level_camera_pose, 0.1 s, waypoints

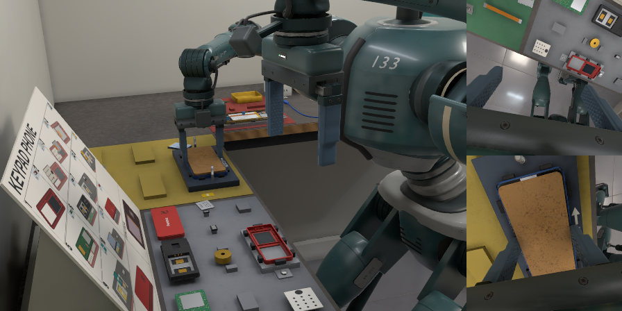R -84 440 1132, 0 100 -1, 97 0 25, 69. L 75 227 626, 0 100 0, -42 0 91, 110. Base. Camera 475, -1 37 93, 100 3 0
R479610533500600499597500525069 L519557407500600500458500591110 B500500500

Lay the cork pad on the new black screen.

R479610533501600500597499525084
